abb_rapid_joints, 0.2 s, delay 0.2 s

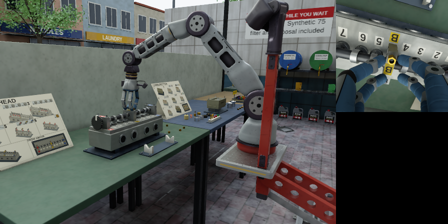R joints -9 35 84 0 57 -96, 919 105 199, 6 1 -100, -27 96 -1, 19, tips 19 -17 146, 18 17 147, -18 17 146, -18 -17 146. Torso joints 391. Base. Camera 56 1088 441, 53 -83 -20, -84 -54 2
MoveAbsJ [-9.4,34.7,84.2,0.1,57.4,-96.3], vmax, fine, tool0;
g_MoveTo 18.6;
Set_thumb [18.7,-17.4,146.1];
Set_index [18.4,17.2,146.5];
Set_middle [-18.4,17.4,146.3];
Set_ring [-18.4,-17.5,146.3];
Set_torso [391.4];
Set_base [0.0,0.0,0.0];

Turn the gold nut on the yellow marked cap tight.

MoveAbsJ [-9.3,34.8,83.9,3.3,59.1,-140.1], vmax, fine, tool0;
g_MoveTo 13.5;
Set_thumb [18.7,-14.4,146.1];
Set_index [18.4,13.2,146.5];
Set_middle [-18.4,13.9,146.3];
Set_ring [-18.4,-14.0,146.3];
Set_base [0.0,0.1,0.0];
